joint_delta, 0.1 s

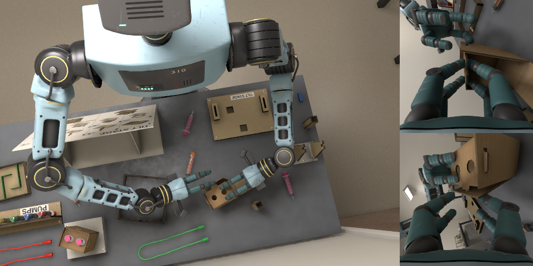R joints 59 27 -111 81 -7 35 -125, 345 78 897, -22 92 -33, 4 -33 -94, 37, tips 19 -28 131, 19 25 131, -19 27 131, -19 -28 131. L joints -18 24 -1 101 92 -61 -88, 392 141 898, 35 -86 -38, -15 35 -93, 0, tips 19 6 131, 19 -7 130, -19 -8 130, -19 6 131. Torso joints 814. Base. Camera 446 44 2101, -21 3 -98, 13 99 0

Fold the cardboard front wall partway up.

R500499500499500500500499t500500500i500500501m500500500r500500500 L504501499497499499500500t500489495i500521488m500519489r500477486 B500500500
